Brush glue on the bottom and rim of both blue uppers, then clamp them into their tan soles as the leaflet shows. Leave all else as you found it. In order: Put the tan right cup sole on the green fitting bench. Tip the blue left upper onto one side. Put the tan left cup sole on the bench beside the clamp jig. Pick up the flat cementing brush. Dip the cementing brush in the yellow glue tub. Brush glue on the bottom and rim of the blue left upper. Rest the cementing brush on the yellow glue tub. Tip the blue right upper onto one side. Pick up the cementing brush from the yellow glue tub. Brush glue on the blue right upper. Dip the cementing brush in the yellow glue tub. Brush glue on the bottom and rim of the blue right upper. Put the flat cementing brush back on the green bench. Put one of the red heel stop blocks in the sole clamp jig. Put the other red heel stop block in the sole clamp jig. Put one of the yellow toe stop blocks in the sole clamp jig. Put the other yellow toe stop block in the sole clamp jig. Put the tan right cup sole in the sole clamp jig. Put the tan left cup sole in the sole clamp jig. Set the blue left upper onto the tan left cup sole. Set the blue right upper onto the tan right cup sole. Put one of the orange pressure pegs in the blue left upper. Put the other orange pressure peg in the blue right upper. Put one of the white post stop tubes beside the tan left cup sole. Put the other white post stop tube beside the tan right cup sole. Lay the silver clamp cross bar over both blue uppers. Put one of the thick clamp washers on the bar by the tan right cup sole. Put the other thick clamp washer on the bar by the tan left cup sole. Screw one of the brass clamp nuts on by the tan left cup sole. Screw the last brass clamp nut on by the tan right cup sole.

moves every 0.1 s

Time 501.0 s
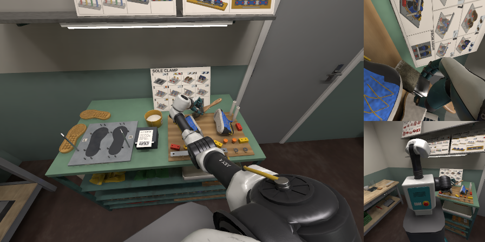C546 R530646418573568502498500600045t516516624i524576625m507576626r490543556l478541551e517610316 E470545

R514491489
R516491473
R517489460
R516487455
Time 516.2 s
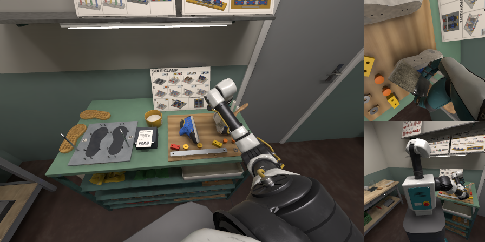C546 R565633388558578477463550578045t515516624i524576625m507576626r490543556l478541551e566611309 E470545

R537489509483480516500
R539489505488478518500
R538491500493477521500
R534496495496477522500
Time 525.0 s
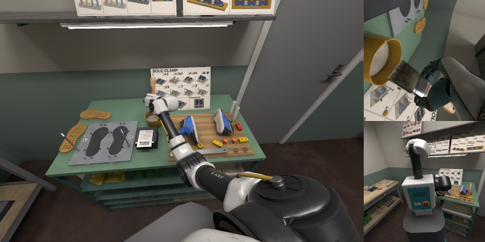C546 R458628418498546589400501497045t515516624i523576625m507576626r490543556l478541551e508618304 E470545

R557501514498512493500
R561505519499510491500
R561505524499506488500
R561506526499504486500
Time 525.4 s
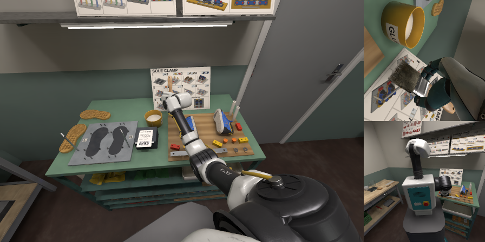C546 R484631427515547587402516508045t515516624i523576625m507576626r490543556l478541551e519618309 E470545

R561506523497506487500
R562508515495510490500
R562510503494517494500
R560512492494524498500
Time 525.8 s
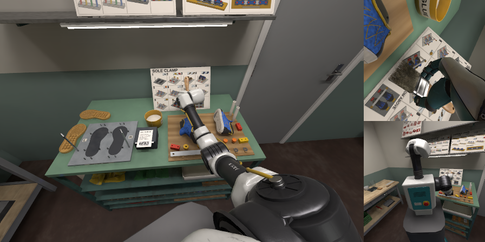C546 R510635431536551578407528524045t515516624i523576625m507576626r490543556l478541551e529615314 E470545

R555514480495532502500
R548514472497537505500
R539513466499539507500
R532512463501541508500
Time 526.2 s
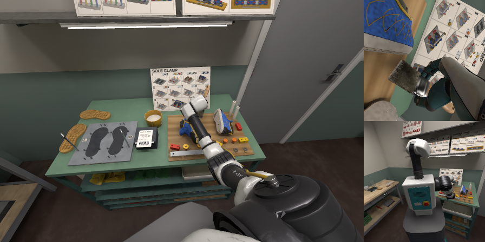C546 R531642419565558549429524566045t515516624i523576625m507576626r490543556l478541551e535621307 E470545

R525510462503541509500
R520509463505540509500
R515508462507540508500
R512506463508539507500
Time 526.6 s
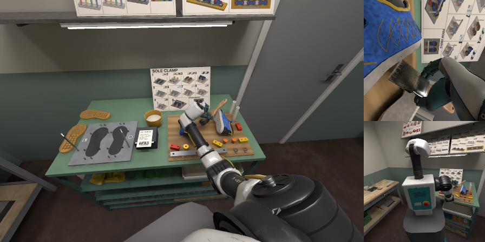C546 R540647403575565513475511596045t515516624i523576625m507576626r490543556l478541551e534625301 E470545

R508504467508534505500
R506502472508529504500
R503502478506522503500
R502500485504515502500
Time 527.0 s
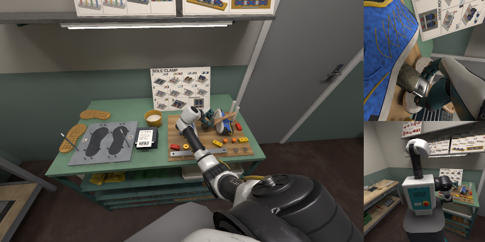C546 R543648392572569492511500599045t515516624i523576625m507576626r490543556l478541551e531627298 E470545

R500499492502508501500
hold
hold
hold
